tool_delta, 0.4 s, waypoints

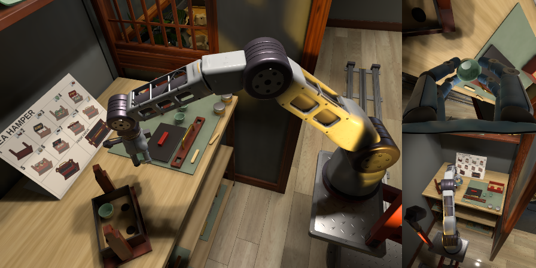R -274 702 585, -8 97 22, -31 -23 92, 31, tips 19 -22 147, 18 25 147, -18 25 146, -18 -22 147. Base. Camera 856, -7 72 69, 100 10 0

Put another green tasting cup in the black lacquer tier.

R599400500501502494485t500505499i500493499m500494499r500505499 B500500500
